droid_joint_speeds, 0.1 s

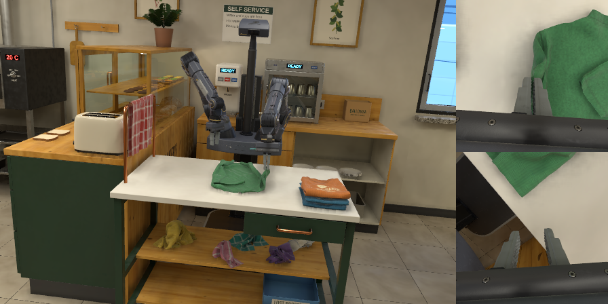R joints 16 22 35 131 -45 48 -5, 321 -155 892, 0 0 -100, 86 -52 0, 33. L joints -17 59 -21 61 -7 53 10, 660 152 880, 19 4 -98, 1 -100 -4, 3. Torso joints 492. Base. Camera 2509 166 1452, -96 -11 -27, -13 99 6

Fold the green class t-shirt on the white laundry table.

[0.00, 0.00, 0.00, 0.00, 0.00, 0.00, 0.00, 0.70, -0.14, 0.01, -0.01, -0.04, -0.04, 0.02, 0.07, 1.00, 0.000, 0.000, 0.000, 0.00]
